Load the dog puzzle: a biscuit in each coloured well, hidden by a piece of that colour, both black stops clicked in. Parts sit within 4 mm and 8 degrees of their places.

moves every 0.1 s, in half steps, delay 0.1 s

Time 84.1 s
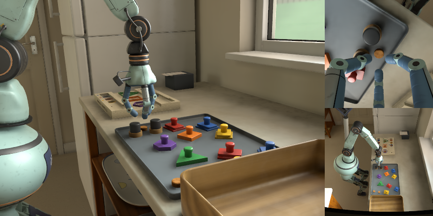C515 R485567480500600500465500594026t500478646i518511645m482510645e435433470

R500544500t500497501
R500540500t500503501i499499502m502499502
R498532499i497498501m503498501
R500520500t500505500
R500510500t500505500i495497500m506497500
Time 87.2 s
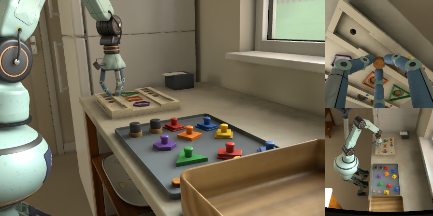C515 R451561553500600500449501586022t500481647i517509647m484510647e426438498

R456502597502494501500
R457502595502494501500
R461502592502492501500
R464508585502494501500
R469518569500496500500
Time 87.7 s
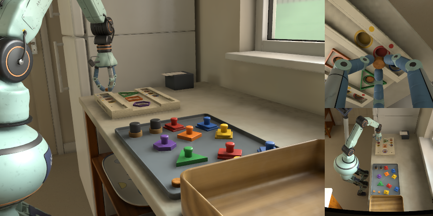C515 R439562579500600500444500583022t500481647i517510646m483509646e423447513

R478526549500496500500
R488528526
R497524507
R500514500
Ri499498500m502500500
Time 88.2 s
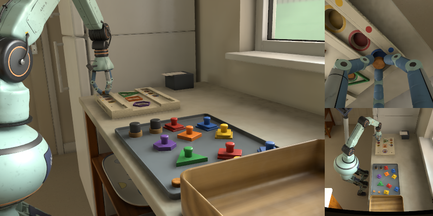C515 R435568588500600500442500581022t500481647i517510646m483509646e422453520

hold
hold
R499498502
R498498504
Rt500501500i499500500m500499500
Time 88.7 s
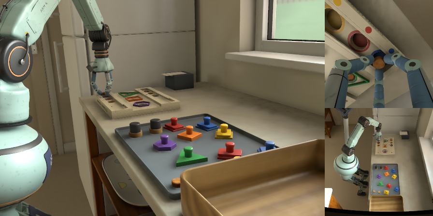C515 R435568588500600500442500581022t500481647i517509647m483510647e422453520

Rt500499500i501501500m499501500
Rt500496500i503502500m497502500
Rt500494500i505503500m495503500
Rt500493500i506503500m494503500
Rt500496500i504502500m496502500
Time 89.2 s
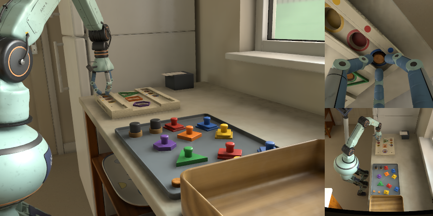C515 R435568588500600500442500581030t500477647i520511647m480512647e422453520

Rt500498500
hold
hold
R498488499
R499474497
R505458485500502500500
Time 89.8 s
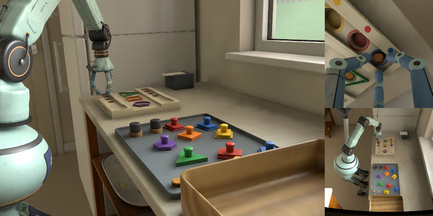C515 R435566588500600500442500581037t500474647i523513647m477513647e422451519

R512450468500504500500
R523460438500508500500
R531480413500510500500
R537492398500512500500
R538496396500514500500
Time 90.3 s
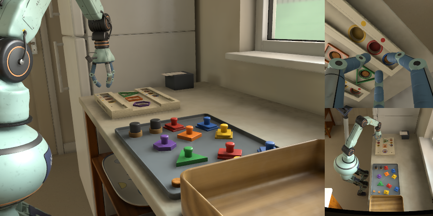C515 R440557573500600501447500585037t500474647i523513647m477513647e423440504

R536500396498514499500
R537500394498512499500
R537500394497512501500
R538500396497514501500
R538500396498514499500
